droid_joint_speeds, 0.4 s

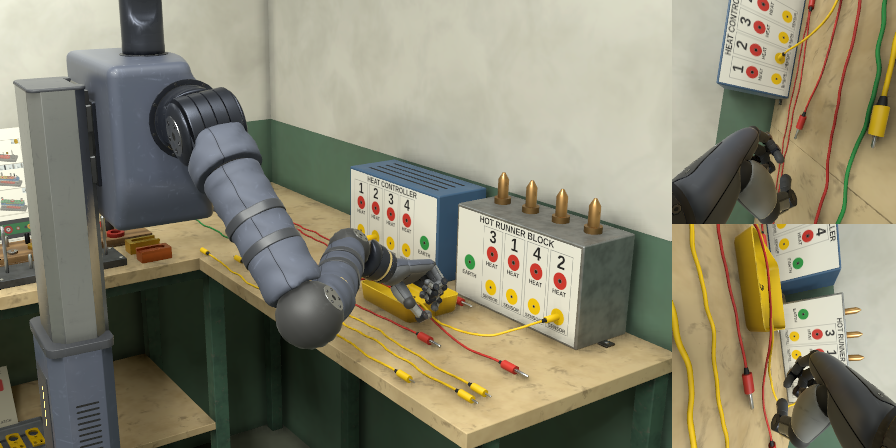R joints 9 47 -44 123 -13 -64 21, 482 -252 911, 42 -50 -76, 84 53 12, 8, tips 17 31 107, 18 63 108, 6 44 74, -10 40 66, -21 39 60. L joints -19 38 13 115 24 -48 -25, 458 453 909, 29 49 -82, -90 42 -7, 8, tips 17 -31 106, 18 -64 108, 6 -43 74, -10 -40 66, -21 -39 60. Torso joints 791. Base. Camera -403 -1475 1542, 46 84 -29, 87 -49 0

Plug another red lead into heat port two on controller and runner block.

[0.14, -0.71, 0.07, -0.24, -0.12, -0.94, 0.18, 0.92, 0.000, 0.000, 0.000, 0.000, 0.000, 0.000, 0.000, 0.000, 0.000, 0.000, 0.000, 0.000, 0.000, 0.000, 0.000, 0.17, -0.32, 0.27, -0.16, -0.51, -0.45, 0.42, 0.92, 0.000, 0.000, 0.000, 0.000, 0.000, 0.000, 0.000, 0.000, 0.000, 0.000, 0.000, 0.000, 0.000, 0.000, 0.000, -0.002, 0.000, 0.000, 0.000]
